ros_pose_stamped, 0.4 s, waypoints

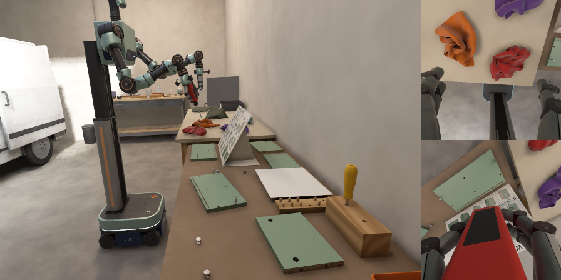R 542 -281 332, 34 2 -94, 45 87 18, 36, tips 0 -31 144, 12 20 148, -12 25 145. L 588 127 375, 0 0 -100, 0 -100 0, 126, tips 0 75 145, 12 -74 147, -12 -74 147. Base. Camera 578 -1783 458, 3 97 -25, 100 -5 -4
right_pose: {position: {x: 0.5416, y: -0.2812, z: 0.3321}, orientation: {x: 0.246, y: 0.954, z: 0.054, w: 0.164}}
right_gripper: {position: 0.0362}
right_thumb: {thumb_x: 0.0000, thumb_y: -0.0308, thumb_z: 0.1443}
right_index: {index_x: 0.0115, index_y: 0.0204, index_z: 0.1477}
right_middle: {middle_x: -0.0115, middle_y: 0.0245, middle_z: 0.1453}
left_pose: {position: {x: 0.5882, y: 0.1269, z: 0.3746}, orientation: {x: -1.000, y: 0.000, z: 0.001, w: 0.000}}
left_gripper: {position: 0.1261}
left_thumb: {thumb_x: 0.0000, thumb_y: 0.0751, thumb_z: 0.1454}
left_index: {index_x: 0.0115, index_y: -0.0741, index_z: 0.1465}
left_middle: {middle_x: -0.0115, middle_y: -0.0741, middle_z: 0.1465}
base: {forward: 0.0000, left: 0.0000, turn_left: 0.000}

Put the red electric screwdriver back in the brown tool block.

right_pose: {position: {x: 0.5401, y: -0.2950, z: 0.3516}, orientation: {x: 0.283, y: 0.939, z: 0.058, w: 0.186}}
right_gripper: {position: 0.0212}
right_thumb: {thumb_x: 0.0000, thumb_y: -0.0003, thumb_z: 0.1328}
right_index: {index_x: 0.0115, index_y: -0.0110, index_z: 0.1333}
right_middle: {middle_x: -0.0115, middle_y: 0.0084, middle_z: 0.1402}
left_pose: {position: {x: 0.5881, y: 0.1266, z: 0.3745}, orientation: {x: -1.000, y: 0.000, z: 0.001, w: 0.000}}
base: {forward: 0.0002, left: -0.0001, turn_left: 0.000}
